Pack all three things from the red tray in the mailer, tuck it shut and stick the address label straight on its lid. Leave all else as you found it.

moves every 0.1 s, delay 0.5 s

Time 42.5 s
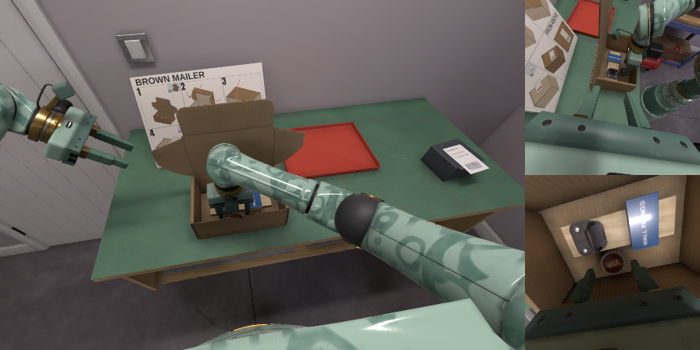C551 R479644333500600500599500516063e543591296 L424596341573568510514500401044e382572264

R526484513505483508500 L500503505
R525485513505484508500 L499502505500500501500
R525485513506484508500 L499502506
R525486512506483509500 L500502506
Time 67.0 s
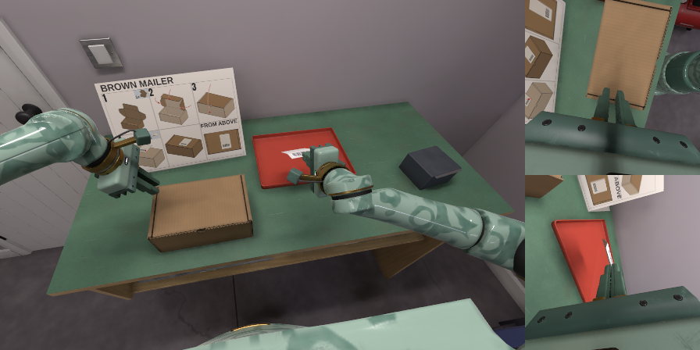C551 R526612357481544588491410543000e604589279 L435615332530594518517513402012e375557265

R450500479501501500500e449513494 L503501506498500499500
R451500479e449509493 L503500507498500499500
R451500479500501501500e450506491 L503501507498500499500
R450500480501501501500e450502490 L503501506498500499500
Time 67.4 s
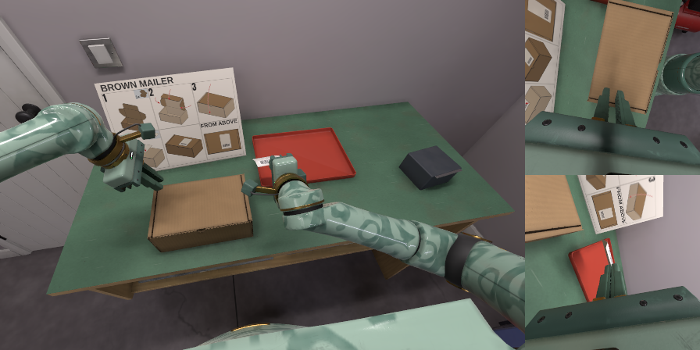C551 R504612350482544588491410543000e583600281 L437615336531594515517510402012e378558269

R450500480501501500500e450498490
R455500481e456496490
R473499488e474497494
Re492499498 L501499500
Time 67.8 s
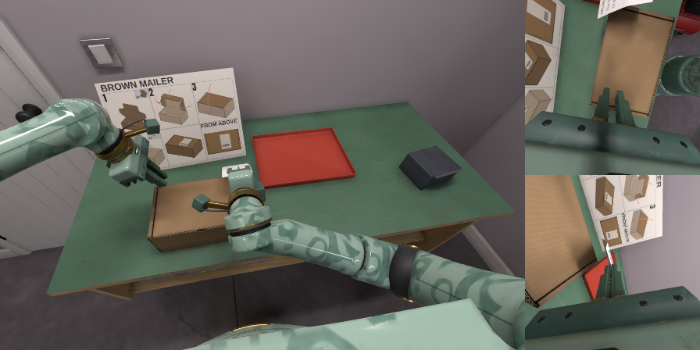C551 R485612342484543589492410542000e561606279 L438616338532594512517507402012e381558272

R501500500
hold
hold
hold
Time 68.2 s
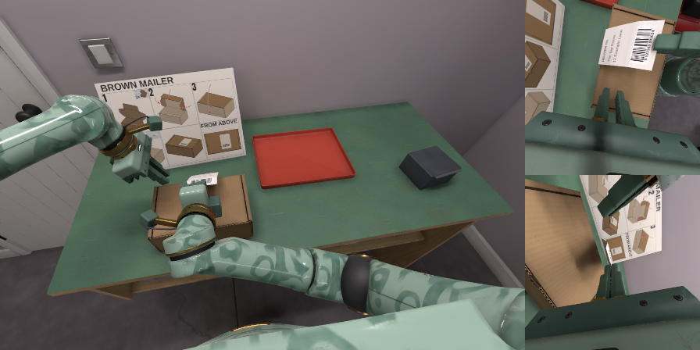C551 R461612333485542589493409542000e540606275 L439616340533594510517504402012e382559274

L500500499
hold
L500499499
hold
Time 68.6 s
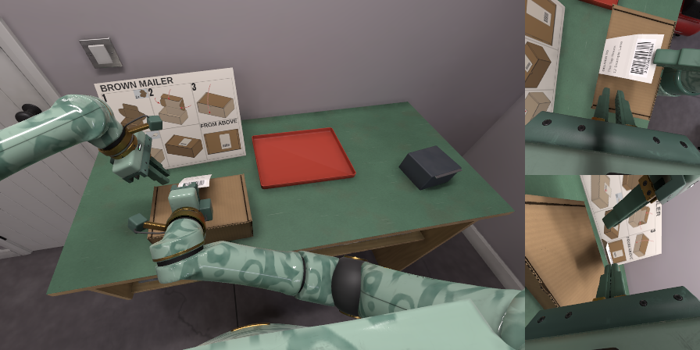C551 R459612332485542589493409542000e537606274 L439616340533594510517504402012e382559274

hold
R500502499 L503500500
R499515496500501500500 L517504502
R498529493 L533508504500501501500
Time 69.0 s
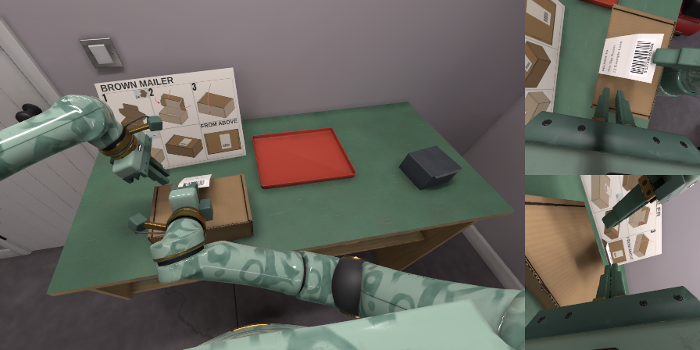C551 R459612332485542589493409542000e538606274 L439616340533594510517504402012e382559274

R499530491 L539511505
R501525491 L537514505502501500500
R501521492 L527524504504500500500
R501517493e503501499 L517533502505500501500
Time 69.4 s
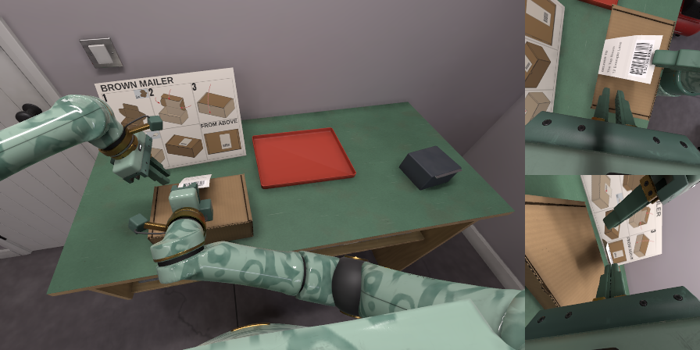C551 R459613332485542589493409542000e538606274 L440616340533594510518504402012e382559274

R501511496 L508530500
L502521500501500500500
R500500499 L499511500495500499500
L499505500490500499500
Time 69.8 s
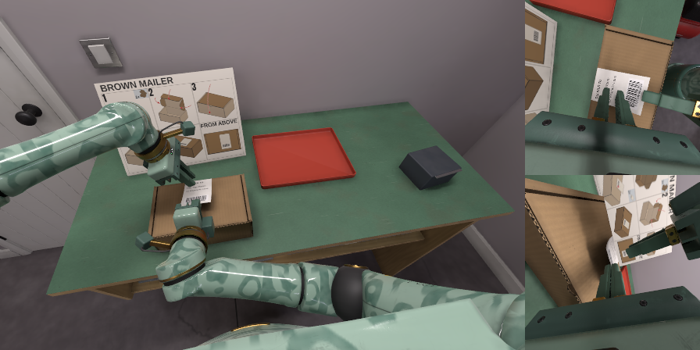C551 R458625329486542590493409541000e538607271 L455622342533594511516506401012e391562280

L499505500492500499500
L499504500
hold
hold
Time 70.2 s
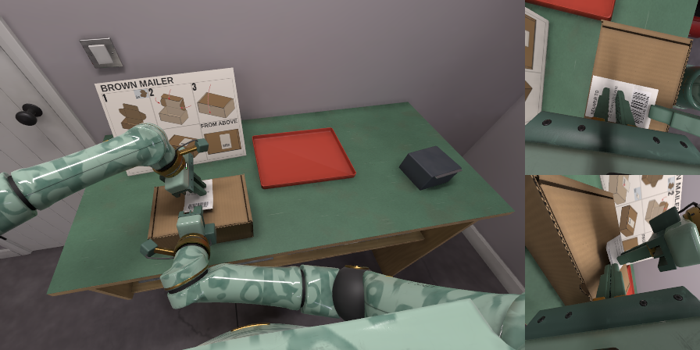C551 R459630327486542590493409542000e539608271 L459633343532594514516509402012e395569281

L498495497503500501500
L494487493506501501500
L480485487
L466491481
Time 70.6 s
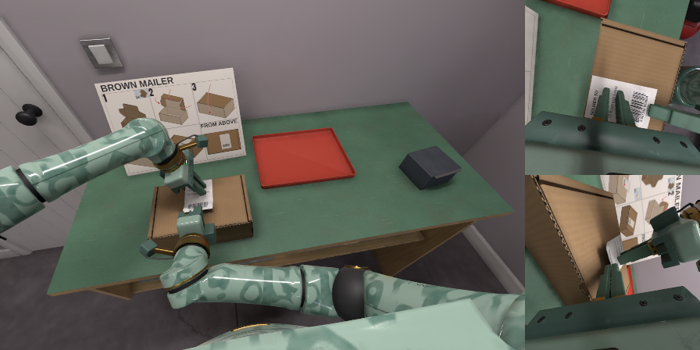C551 R459630328486542590493409542000e539608271 L459633343534594504516499401012e398568283

L462500479500500500500
L467508480
L480513486
R500497500 L493513495
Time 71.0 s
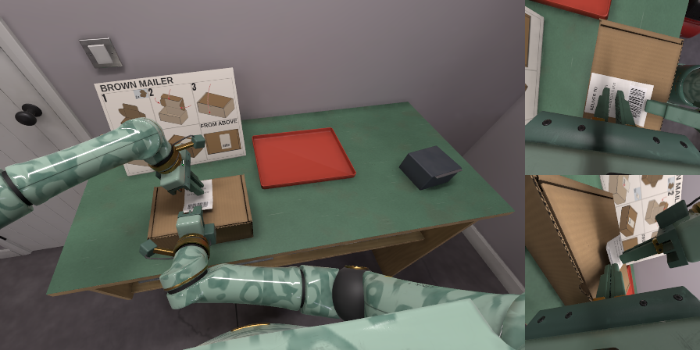C551 R459629327486542590493409542000e539608270 L457630341533594509515504401012e395567281

R500489503 L499509499
R499481507500500501500
R499477509
R499476510
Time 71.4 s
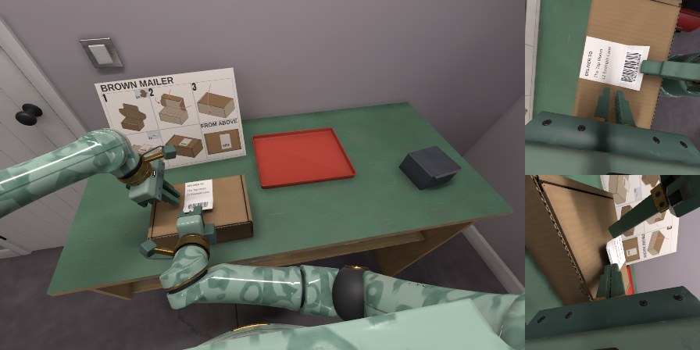C551 R459629327486542590493409542000e539608270 L442631333533594510515505401012e383566271

R498476510
R498477510
R499477507
R500477503
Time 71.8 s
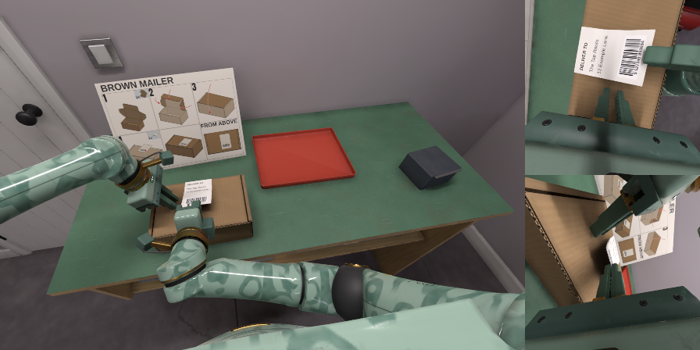C551 R458624329485542589494409542000e539607271 L441634333533594509515505401012e382567269

R500485501
hold
hold
hold
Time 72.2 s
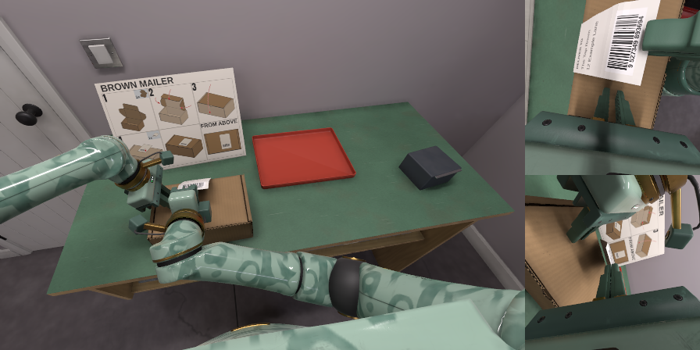C551 R458614333485542589494409542000e537605274 L441634333533594509515504401012e382567269

R503513488e505504496 L500490502
R505526477e510508489 L500479505500499501500
R505529478 L500474508
R504526484 L502476510
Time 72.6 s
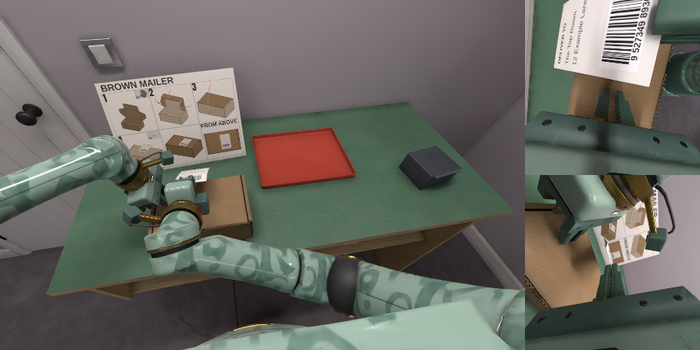C551 R458609334485542589494409542000e535605274 L441634333533594509515504401012e382567269

R503523489 L509483513
R502520492 L518492515
R501518493 L528503514501500500500e519501519
R501516494 L534510511502500500500
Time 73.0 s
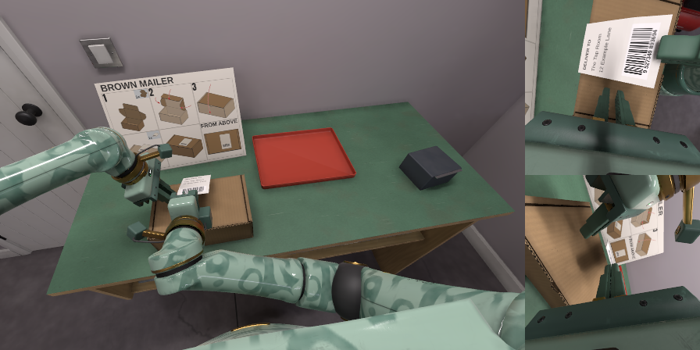C551 R459616328485542590494409542000e538607272 L441628334533594510516505401012e382565270

R501510496 L531518507504500500500
L523523504504500501500
L512522502
L504518500
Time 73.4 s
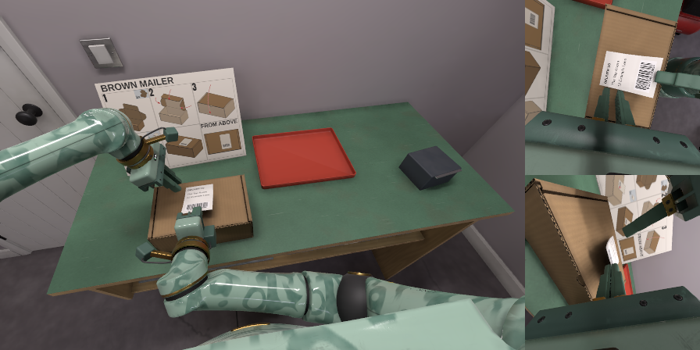C551 R460626324486542590494409541000e540609268 L447623340533594510516504401012e385562275

L500511500496499499500
L499505499491500498500
L499504500492500499500
hold
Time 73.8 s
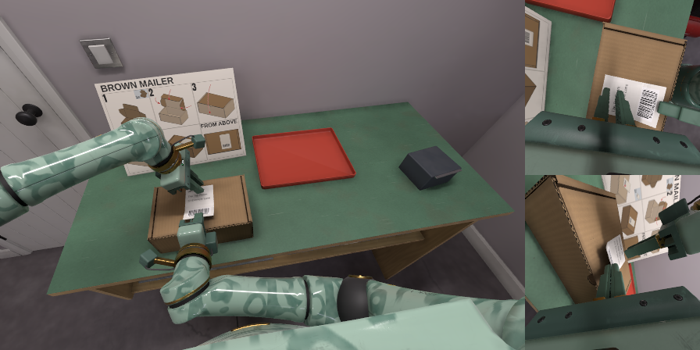C551 R460630322486542590494409541000e541609267 L458631343532594513516508402012e394566281

hold
R500499499500500500513
hold
L499504499
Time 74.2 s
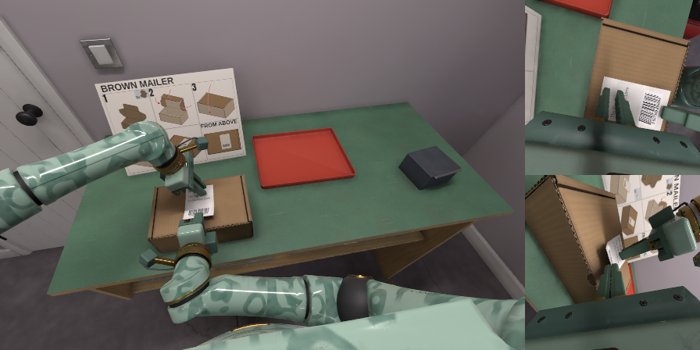C551 R460630323486542590494409541000e540609267 L458634343534594506516500401012e397568282

R500500500
R500500499 L499505500500500500500
R503498491 L499505499505500501500
R508497484 L499505499509500502500
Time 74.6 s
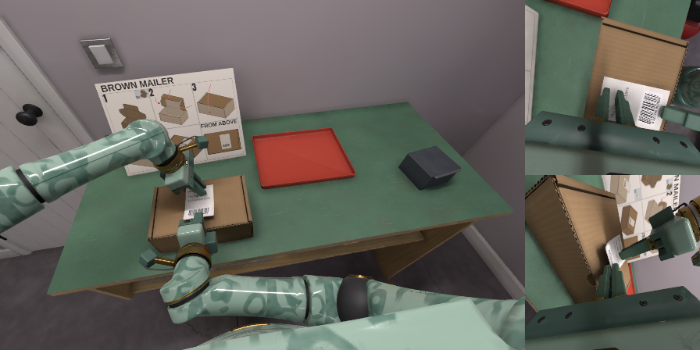C551 R460629323486542590493409541013e540609267 L458634343534594505516499401011e398568283

R525496491e524507497 L499505499505500501500
R541495505e540505505 L500504498498500500500
R549494516e547502509 L500497496
R549493520e547497511 L501490492
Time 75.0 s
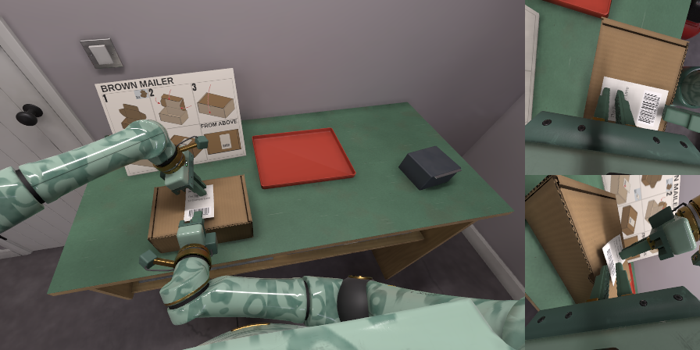C551 R460629322486542590494409541013e541609267 L458634343534594506516501401012e398568283

R547491522e546493513 L503489481502500501500
R546490525 L504495473505500501500
R545490527 L503508479
R544490528 L502516490
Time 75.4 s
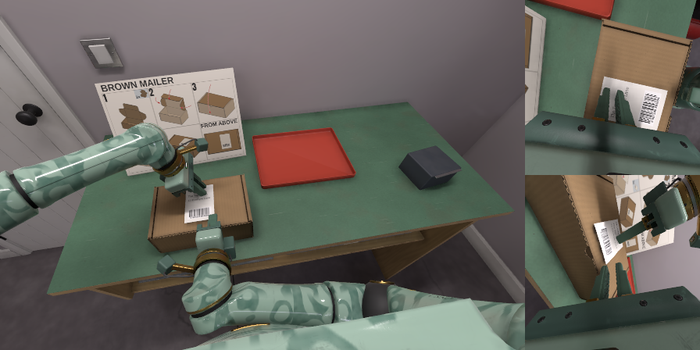C551 R473627320485542590494409541013e550612265 L458633343533594511517505402012e396569281

R544490529 L501513498494500499500
R541491526e538479512 L501505499490500498500
R526494516499500500500 L501498497494501499500
R509497506 L502491492502501500500
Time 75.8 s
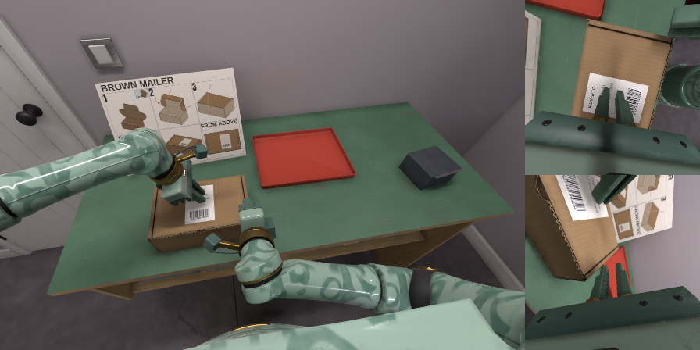C551 R493623329485542590494409541013e571609271 L460631335532594515516510402012e391567278

R500499500 L503490481507500501500
L504496473507500501500
L504507479
L502516491500500500500
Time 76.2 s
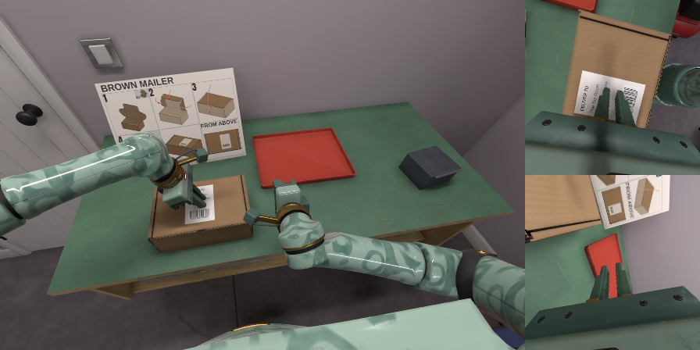C551 R511620340485542590494409541013e588601275 L460633333533594507517501401012e392568278

L500513498494500499500
L499504499490500499500
L498485499492500500500
L492465498498500500500
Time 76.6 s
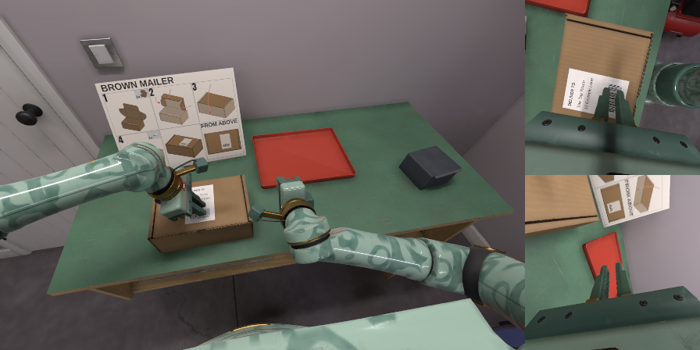C551 R511619341485542589494409542013e591600276 L461631325532594514516510402012e388568275

L476461493503500501500
R500499498 L460473488506500502500
L451483486507500503500
L448488486507500503500
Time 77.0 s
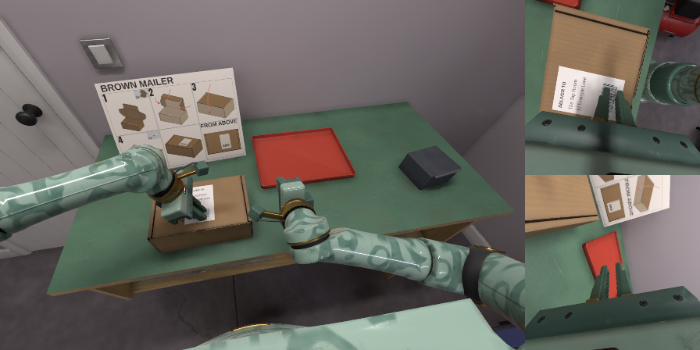C551 R511619341485542589494409542013e590600276 L461633324533594506516501401012e388569275

L447490486508500503500
L447491485508500503500
L447491484508500504500
L448490485508499504500
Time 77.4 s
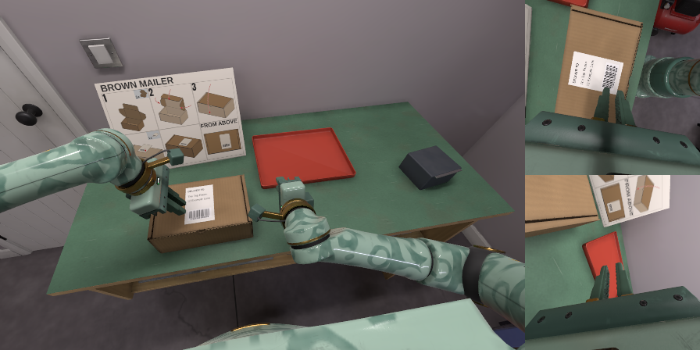C551 R511619341485542589494409542013e590600276 L452621321532594510516505401012e379561269

L448491485507499503500
L451491487507500503500
L470494491
L490498497
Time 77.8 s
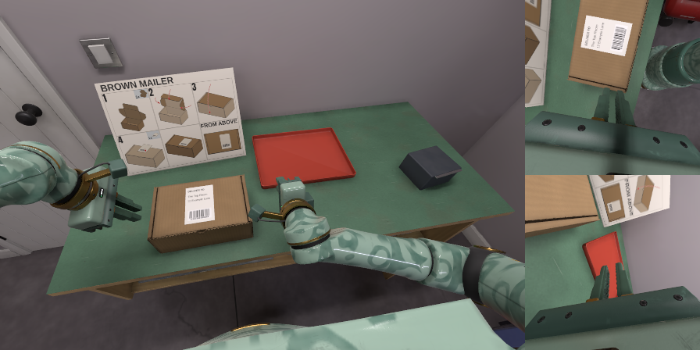C551 R511619341485542589494409542013e591600276 L426616314527594523516519403012e367554250

L500500500500500500500
hold
hold
hold
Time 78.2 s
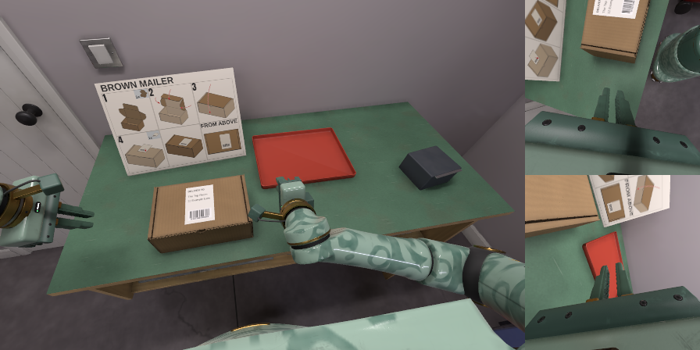C551 R511619341485542589494409542013e591600276 L405612309522592533515531406012e361546230

L500500500
hold
hold
hold
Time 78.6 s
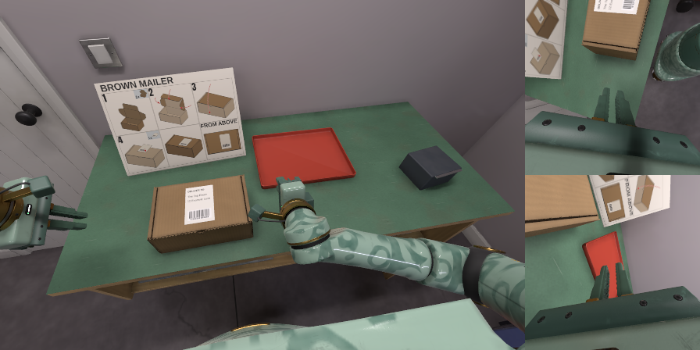C551 R511619341485542589494409542013e591600276 L404612308522592534515531406012e361544227

hold
hold
hold
hold
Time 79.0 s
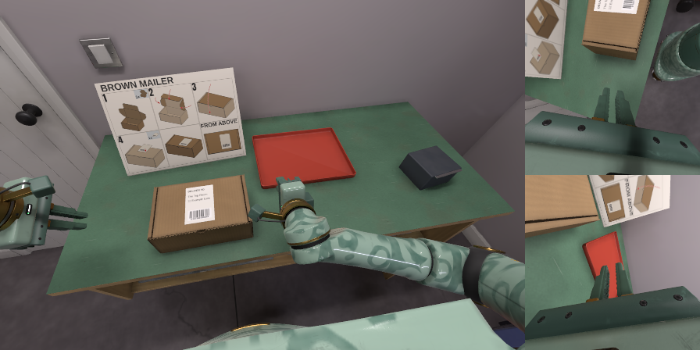C551 R511619341485542589494409542013e591600276 L404612309522592534515531406012e361544227

hold
hold
hold
hold
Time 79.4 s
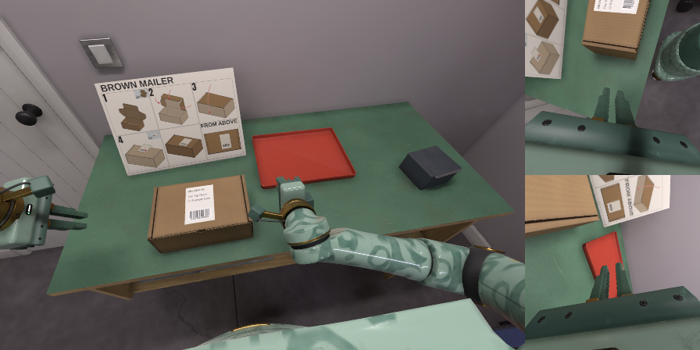C551 R511619341485542589494409542013e591600276 L404612309522592534515531406012e361545227

hold
hold
hold
hold
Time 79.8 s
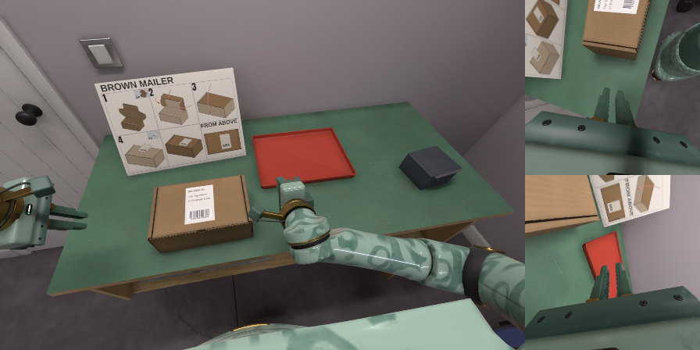C551 R511619341485542589494409542013e591600276 L404612309522592534515531406012e361545227

done
